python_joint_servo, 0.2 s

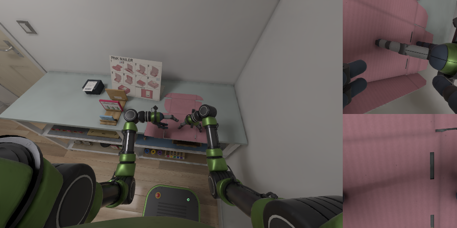R joints -11 13 95 38 -95 106, 543 -68 817, 7 -1 -100, 1 -100 1, 126, tips 0 -75 145, 12 74 146, -12 74 147. L joints 7 1 105 87 -87 102, 507 61 920, 18 -72 -67, 7 -67 74, 76, tips 0 47 146, 12 -46 147, -12 -46 146. Torso joints 590. Base. Head 7 54. Camera 104 9 1586, 58 7 -81, 12 -99 0
right.servo_j([-0.185, 0.218, 1.656, 0.667, -1.650, 1.851])
right.gripper.move(0.126)
right.move_thumb(0.000, -0.075, 0.145)
right.move_index(0.012, 0.074, 0.146)
right.move_middle(-0.012, 0.074, 0.147)
left.servo_j([0.126, 0.020, 1.834, 1.518, -1.527, 1.786])
left.gripper.move(0.076)
left.move_thumb(0.000, 0.047, 0.146)
left.move_index(0.012, -0.046, 0.147)
left.move_middle(-0.012, -0.046, 0.146)
torso.move(0.590)
base.move(0.000, 0.000, 0.000)
head.move(0.121, 0.948)

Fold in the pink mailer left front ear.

right.servo_j([-0.181, 0.204, 1.639, 0.683, -1.633, 1.837])
right.gripper.move(0.117)
right.move_thumb(0.000, -0.072, 0.147)
right.move_index(0.012, 0.074, 0.147)
right.move_middle(-0.012, 0.052, 0.153)
left.servo_j([0.125, 0.022, 1.833, 1.518, -1.526, 1.787])
left.gripper.move(0.077)
left.move_thumb(0.000, 0.048, 0.146)
torso.move(0.589)
head.move(0.118, 0.948)
